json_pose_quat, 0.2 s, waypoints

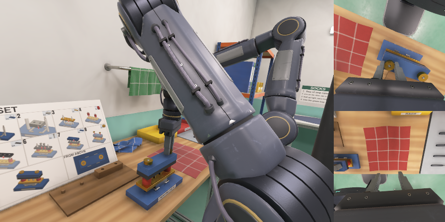R 369 -332 241, 0 1 -100, 0 -100 -1, 50. L 379 -81 136, 0 1 -100, -21 98 1, 27. Base. Camera 87 443 406, 50 -84 -20, -84 -53 9
{"right": {"position": [0.369, -0.332, 0.241], "rotation": [0.004, -1.000, 0.001, -0.001], "gripper": 0.050}, "left": {"position": [0.379, -0.081, 0.136], "rotation": [0.001, -0.104, 0.995, 0.006], "gripper": 0.027}, "base": [0.000, 0.000, 0.000]}

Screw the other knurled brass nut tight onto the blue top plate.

{"right": {"position": [0.368, -0.332, 0.241]}, "left": {"position": [0.378, -0.082, 0.136], "rotation": [0.001, 0.071, 0.997, 0.006], "gripper": 0.024}}
